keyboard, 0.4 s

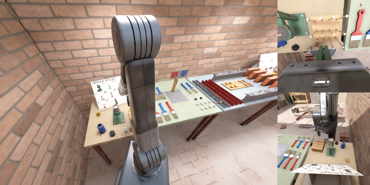R -27 584 469, 1 100 1, 97 -2 25, 5. Base. Camera 768, 0 66 75, 100 0 0

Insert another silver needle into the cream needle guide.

> a1 r30 w1 x5
